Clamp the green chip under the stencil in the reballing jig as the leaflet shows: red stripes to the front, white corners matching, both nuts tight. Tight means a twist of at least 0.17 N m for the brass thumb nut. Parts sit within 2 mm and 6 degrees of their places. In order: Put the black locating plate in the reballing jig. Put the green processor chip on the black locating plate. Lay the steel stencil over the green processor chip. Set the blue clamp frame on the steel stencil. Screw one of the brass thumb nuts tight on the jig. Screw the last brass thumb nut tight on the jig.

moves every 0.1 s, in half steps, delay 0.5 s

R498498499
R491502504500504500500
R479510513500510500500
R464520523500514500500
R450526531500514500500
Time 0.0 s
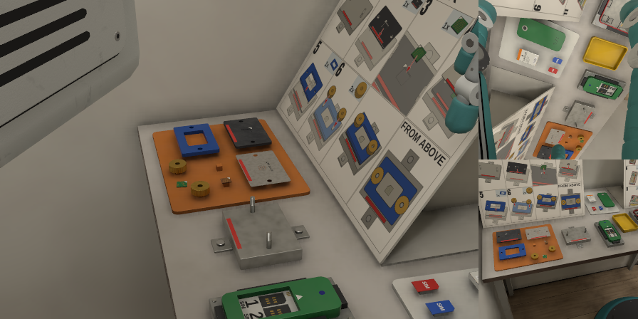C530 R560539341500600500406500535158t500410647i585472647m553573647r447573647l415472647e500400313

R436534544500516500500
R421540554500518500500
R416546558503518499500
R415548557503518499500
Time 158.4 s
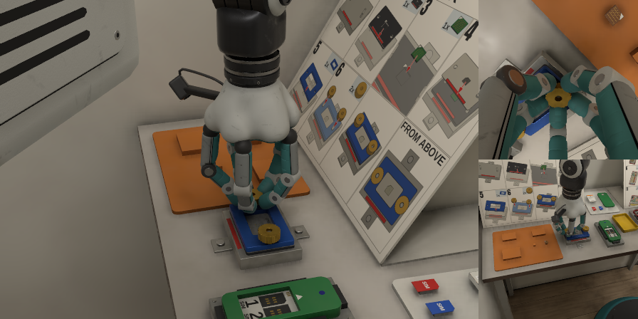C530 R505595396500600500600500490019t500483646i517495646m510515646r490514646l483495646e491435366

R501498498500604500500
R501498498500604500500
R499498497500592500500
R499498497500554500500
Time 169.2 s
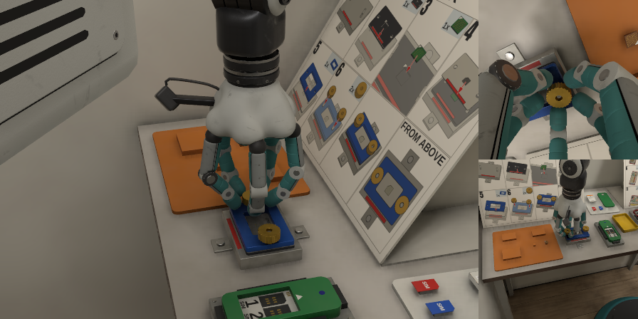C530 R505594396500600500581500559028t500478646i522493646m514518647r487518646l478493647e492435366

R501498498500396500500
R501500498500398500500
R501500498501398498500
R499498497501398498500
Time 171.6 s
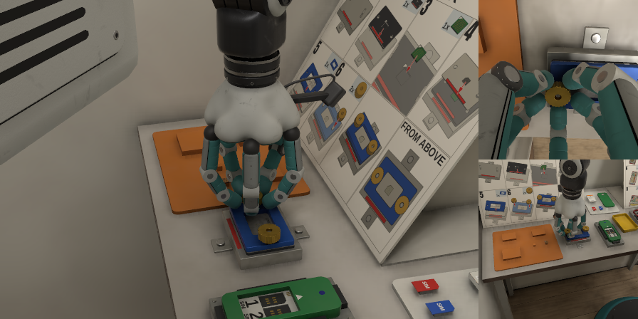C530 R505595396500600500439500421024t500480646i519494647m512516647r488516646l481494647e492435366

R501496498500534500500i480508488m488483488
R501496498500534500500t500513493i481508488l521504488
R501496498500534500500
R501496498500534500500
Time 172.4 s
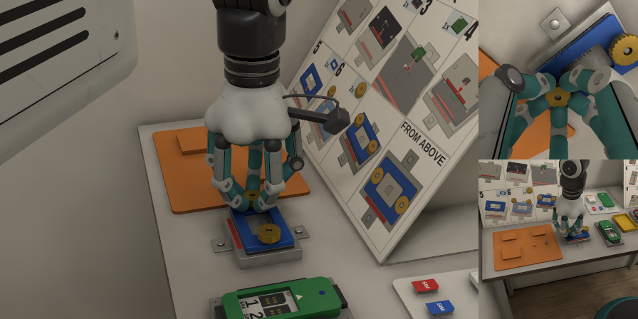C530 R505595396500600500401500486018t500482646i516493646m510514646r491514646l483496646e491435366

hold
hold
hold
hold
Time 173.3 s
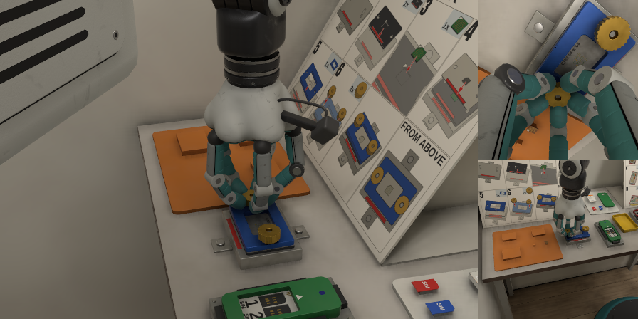C530 R505595396500600500400500508018t500482646i517494646m509514646r490514646l483496646e491436366

R501498498500598500500
R499498497500598500500
R499498497500598500500
R500498496500598500500
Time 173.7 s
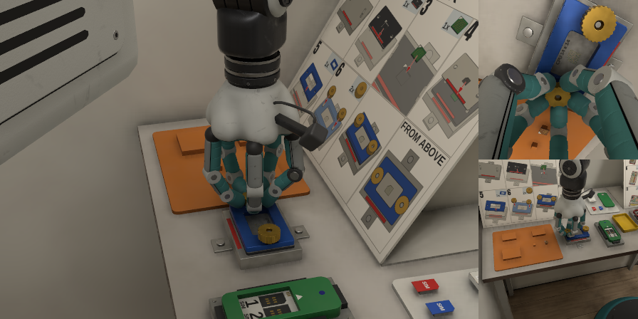C530 R505595396500600500410500543018t500482646i516494646m510514646r491514646l483496646e492436366

R500498496500598500500
R499498497502600501500
R499498497501598503500
R499498497499586502500
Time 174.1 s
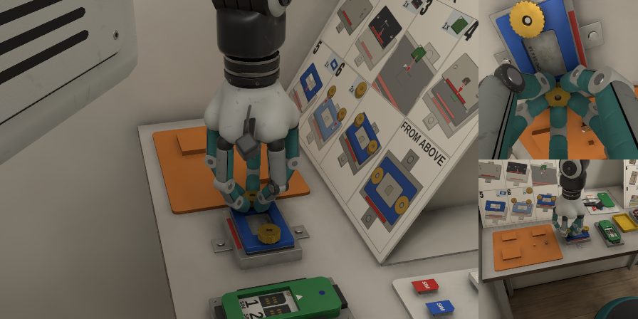C530 R505595397500600500462500593018t500482646i517494646m509514646r490514646l483495646e491436366

R499498497500574500500
R499498497500570500500
R499498497500570500500
R499498497500568500500
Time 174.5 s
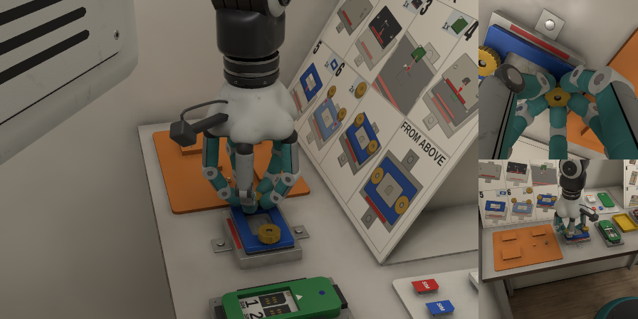C530 R505595397500600501536499593018t500482646i516494646m509514646r490514646l483495646e492436366

R499496497500568500500
R499498497502570501500
R499498497502564501500t500514492i482511488m486485488r507482489
R499496497500540500500
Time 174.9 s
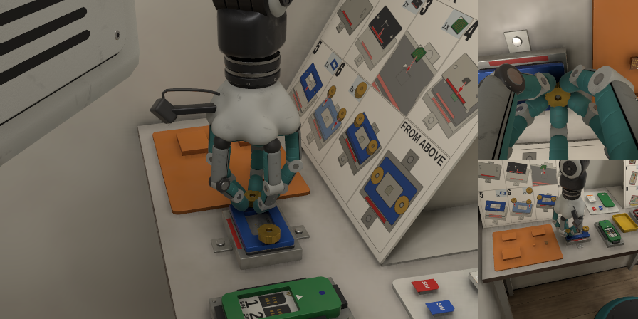C530 R505595396500600500581500559018t500482646i516493646m510513646r491514646l483496646e492436366

Ri483512488m483487488r504480489l521500488
R499498497r503479489l522498488
hold
R499496497500506500500i484512489m482489488r502478489l522497488
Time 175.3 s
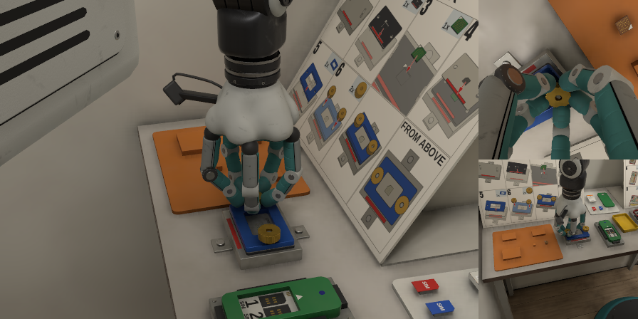C530 R505595396500600500599500511019t500482646i516493646m513512646r494516645l483497646e492436366

R499498497500526500500
R499498497500546500500i484513489m481489488r501478489l522496488
R499496497500556500500
R499498497500560500500m481490488r501477489
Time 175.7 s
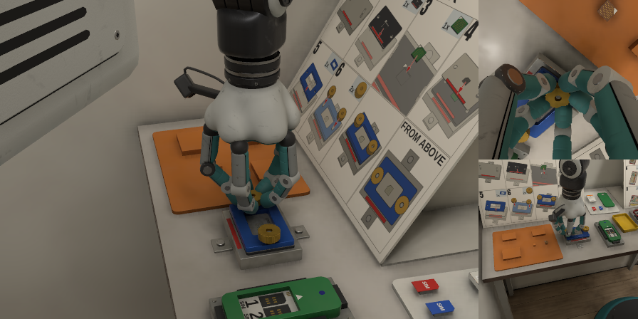C530 R505595396500600500600500500018t500483645i516493646m513511646r494517645l483498646e492436366

R499498497500560500500
R499498497502556501500
R499498497502536501500m479491488r507480488l523497487
hold
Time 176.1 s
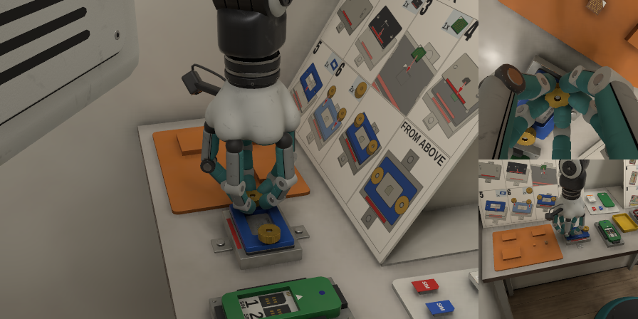C530 R505595397500600500597500477018t500483645i516495646m512511646r494516646l482497646e491436366

hold
R499498497500510500500t500516491i481513487m476489485r511478485l527497484
R499498497500520500500t500517489i479513484m474487482r513476482l530498481
R499498497500532500500t500518489i478513484m473487482r514476482
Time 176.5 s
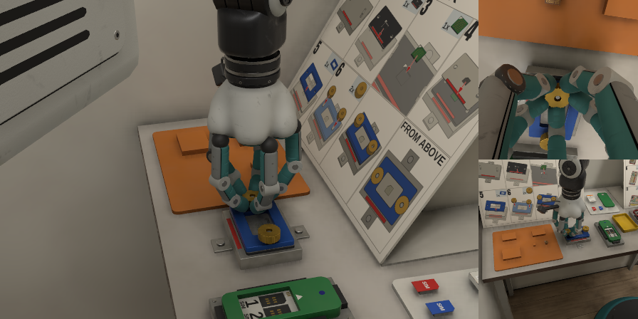C530 R505595397500600500580500440018t500483645i516494646m513511646r488513646l482497646e492436366

R499498497500546500500r514475481l531497480
R500498496500552500500i480514485m472488482r513475482l529504481
R498498492500552500500t500516490i483513486m473487481r513473480l522515483
R496498491500552500500t500514491i485511488m474489482l520519484
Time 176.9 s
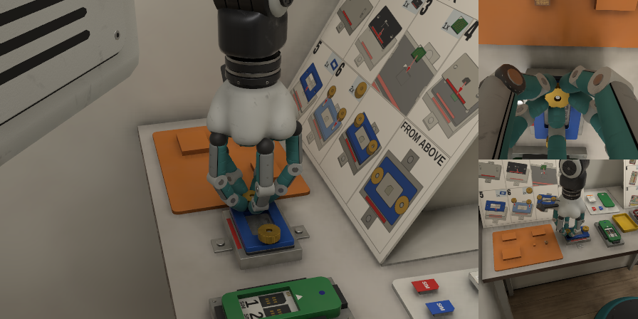C530 R505595397500600500577500437018t500483645i516494646m513511646r488513646l482497646e492436366

R494498490499550502500t500514491i486508490m477486483r512471480
R494498490499532502500m477487483r510469480
Ri487509491l519519484
Ri488510491m475488483r507467479
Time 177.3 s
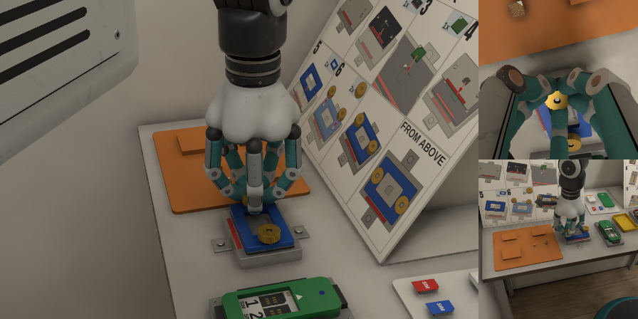C530 R506595397500600501552500414017t500485644i512497644m511511645r489518647l492485643e492436366

hold
R499498497500500500500i489510492m475489483r507466479l521518483
hold
Ri491509493l521518482
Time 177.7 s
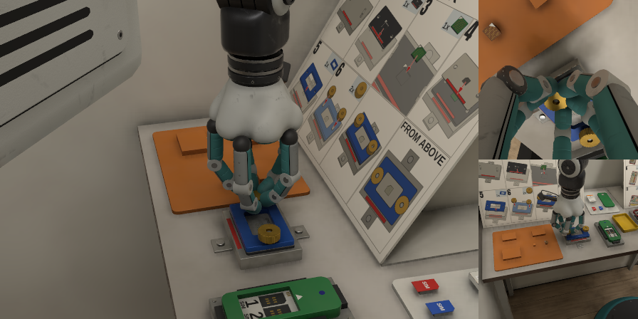C530 R506595397500600501526500403017t500486644i511496644m510511645r492520647l489487644e492436366

Ri491509493m476489484r510466478l521519482
R501498498500500500500m477489484
Ri492509493r509466477l521520482
Ri492508494
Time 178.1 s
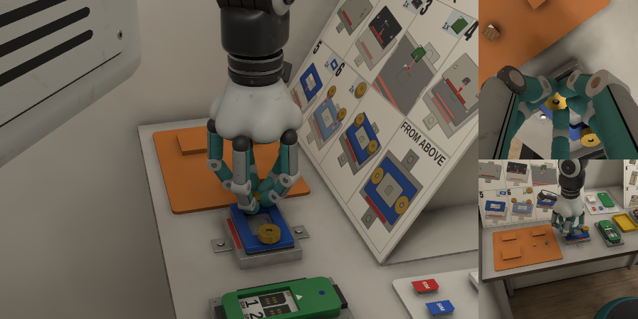C530 R506595398500600500526500404017t500486644i511496644m509511645r489519647l489487644e492436366

Ri493506495m478489485r510465477l521521482
R501498498i494504496m479489485
Rl520521482
Ri496503498m481488486r512465476l514523485
Ri497501499l514524484
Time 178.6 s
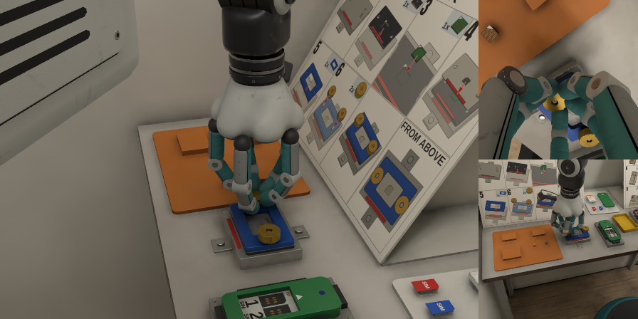C530 R507595398500600500527500404017t500487643i511499643m508512645r488519648l488487644e492436366

Rt500511492i483502487m488492491r515467476l513519487
R493500496t500505496i490501493m493496496r510481489l507509494
R487500490500500500500t500499500i501501500m500499500r501498499l497502500
R485502487499502502500t500497500i504500502m501500500r500499500l496501501
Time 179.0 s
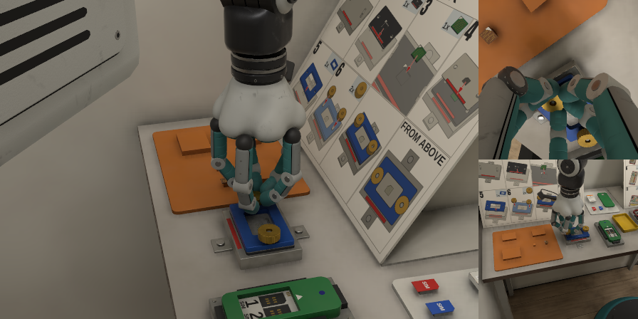C530 R507594398500600500526500404017t500488643i509500642m505513645r486519648l492486642e492436366

R486502488i504500502m500501499r498500500l495501501
R490504490t500498500l494501502
Rt500498500i501500500m497501498r498501500l496501501
Rt500495501i503499501m498503499r497504500l495499501
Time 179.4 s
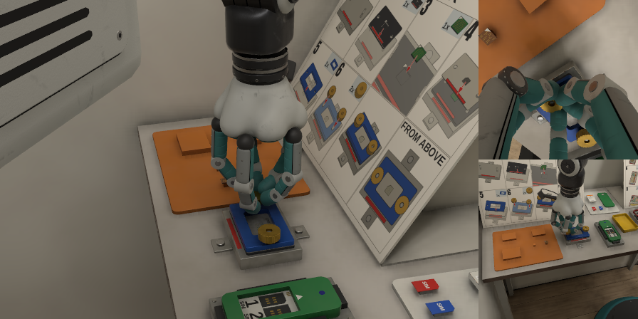C530 R507594398501600501526501403017t500488642i507500640m506513645r487520648l490486642e492435366

Rt500487503i513495503m504507499r497504499l490501502
Rt500485504i516493504m507508500r499502499l489503503
Rt500491503i517491505m507506501r500500499l492504502
Rt500498501i508495502m504502501l496503501
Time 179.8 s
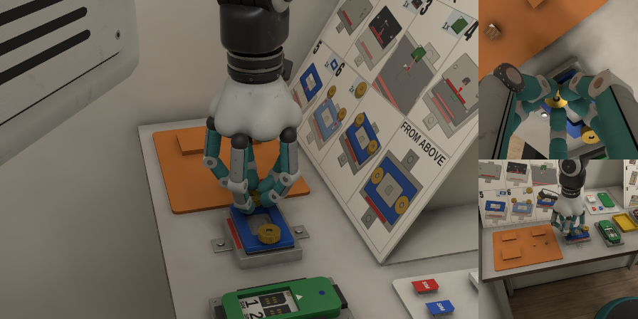C530 R506594397500600501525501403022t500486642i512499642m510515646r485520648l485487643e492435366

Ri501499501m502500501
R501494498t500501500i497501500
R501490498l500501501
R499490497t500500501
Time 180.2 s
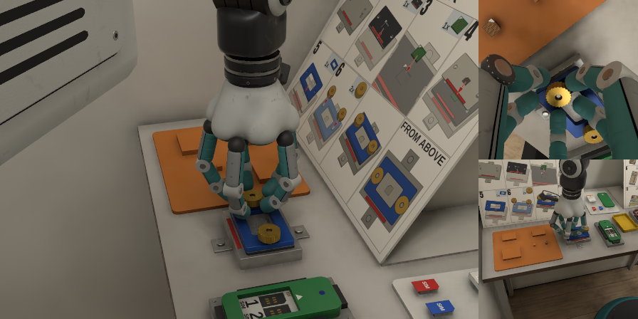C530 R505595396500600500525500403040t500471646i526492646m515523645r483523647l474489646e491436366

Rm500499500
hold
hold
R501488498t500499500i502499500m501501500r500501499l499499499
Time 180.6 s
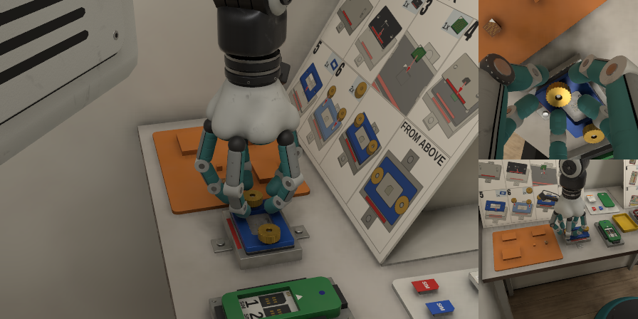C530 R505594396500600500525500403040t500472646i527491646m517523646r483523647l473491647e491435366

R501476498t500495499i505498500m503504500r498504499l496498499
R500464496t500492500i508497500m505507500r495506500l493497500
R499454490t500493500r495506500l493498500
R493444480
R489438471r499502500
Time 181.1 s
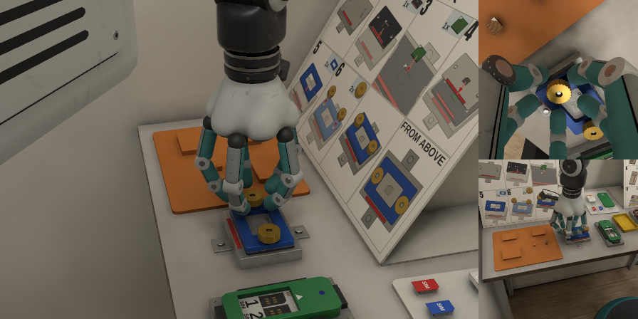C530 R505593396500600500525500403040t500472647i526492646m517522646r483523647l473492647e491434365

R489446471i501500500
R490460476
R494472483
R497480489
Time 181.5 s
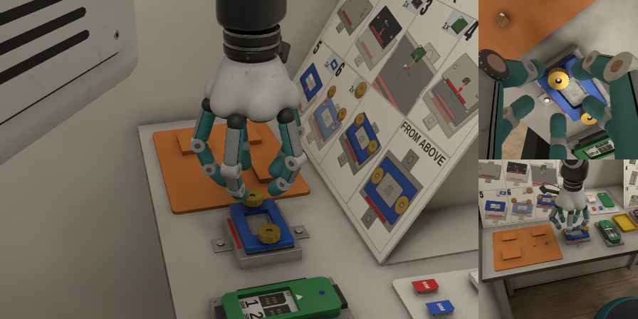C530 R505585395500600500525500403055t500464647i533489646m521528646r479528646l466489647e489425361

R499490493
hold
R499498497
hold
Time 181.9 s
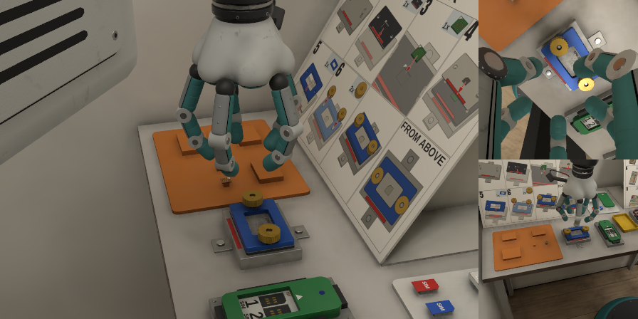C530 R502574390500600500525500403057t500463647i535489646m522529646r479530646l465489646e486417354

hold
hold
hold
hold
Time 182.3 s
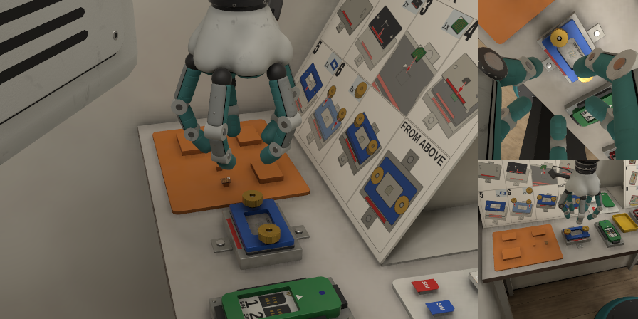C530 R502573389500600500525500403057t500463647i535489646m522529646r479530646l465489646e486416353

hold
hold
hold
hold
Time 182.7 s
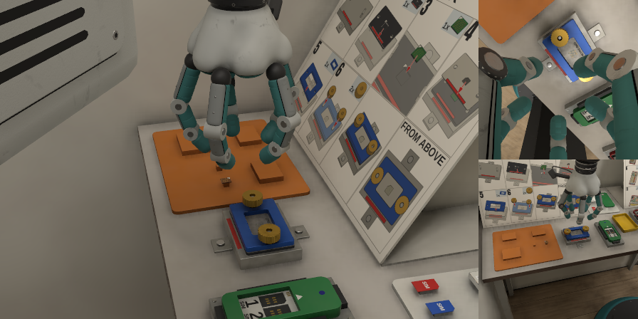C530 R502572389500600500525500403057t500463647i535489646m522529646r479530646l465489646e486416353

hold
hold
hold
hold
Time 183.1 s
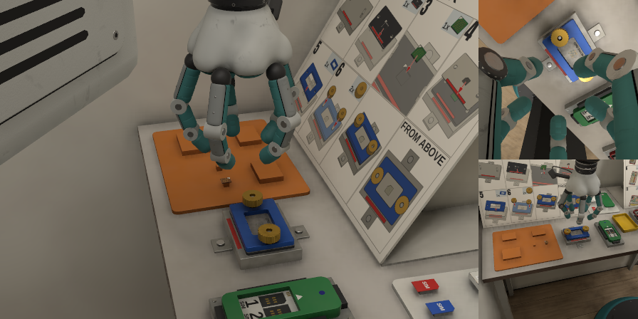C530 R502572389500600500525500403057t500463647i535489646m522529646r479530646l465489646e486416354

done
